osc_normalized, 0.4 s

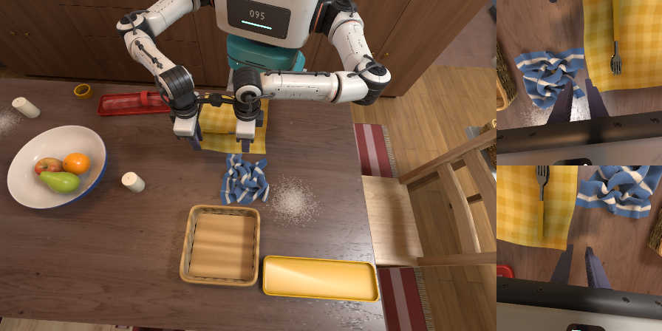R 532 -62 106, 0 0 -100, 96 29 0, 25. L 486 88 110, 0 0 -100, -96 -29 0, 26. Base. Camera 843 214 754, -41 -13 -90, -34 94 2

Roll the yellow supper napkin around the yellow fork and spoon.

[0.000, 0.000, 0.000, 0.000, 0.000, 0.000, 0.61, 0.004, 0.004, -0.002, 0.000, 0.005, 0.000, 0.60, -0.344, 0.000, -0.002]
